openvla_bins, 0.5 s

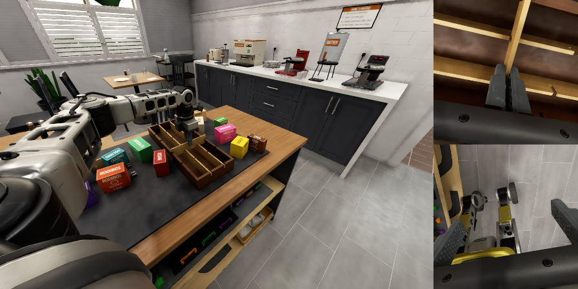R 291 159 130, 0 81 58, 81 34 -47, 110. L -122 -9 683, 1 81 59, 63 45 -63, 4. Base. Head 35 35. Camera 471, 0 -81 -58

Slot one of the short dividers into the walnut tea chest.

128 128 128 128 128 128 255 129 131 132 126 127 129 5 128 128 128 128 128
